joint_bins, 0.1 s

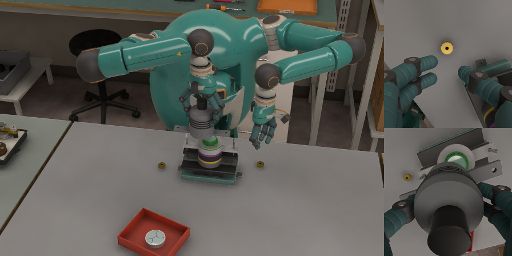R joints 113 64 -64 111 115 -101 31, 389 -133 224, 0 1 -100, 70 71 0, 62, tips 0 -40 145, 12 40 146, -12 39 146. L joints 108 49 -76 109 -78 87 31, 406 53 101, -1 -1 -100, 61 -80 0, 24, tips 0 21 145, 12 -20 146, -12 -20 146. Torso joints 461. Base. Camera 1516 -469 1051, -78 21 -59, 27 96 -2

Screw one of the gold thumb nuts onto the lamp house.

126 125 127 131 125 131 131 96 128 128 128 128 128 128 128 128 128 124 126 125 129 123 125 131 59 128 128 128 128 128 128 128 128 128 128 128 128 128
